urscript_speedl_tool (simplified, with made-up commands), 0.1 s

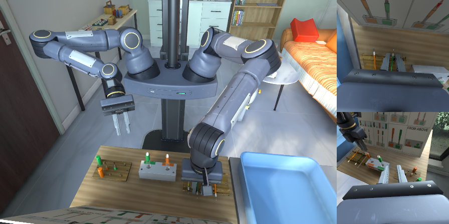R -153 473 490, 27 55 -79, -95 0 -32, 22. L 95 577 333, 1 100 0, -99 1 11, 16. Base. Camera 1401, 0 62 78, 100 0 0

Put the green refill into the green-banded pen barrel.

right: speedl(in_tool([0.000, 0.000, 0.000, 0.00, 0.00, 0.00]), a=5)
right: rq_move(204)
left: speedl(in_tool([0.002, -0.007, 0.049, 0.00, 0.00, 0.00]), a=5)
left: rq_move(218)
set_base([0.000, 0.000, 0.00])
